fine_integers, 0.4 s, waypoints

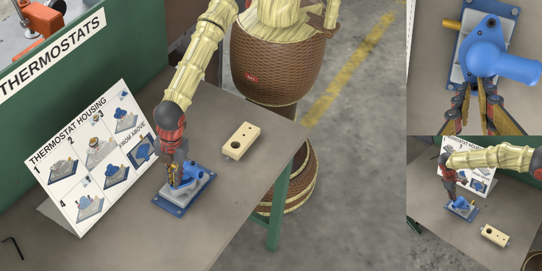R 836 114 101, 0 0 -100, -30 95 0, 11. Camera 1595 789 1405, -54 -40 -74, -59 81 -1
83552,11413,10149,-4809,31039,-33,1102

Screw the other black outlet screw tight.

83486,11486,10140,7834,30379,14,2
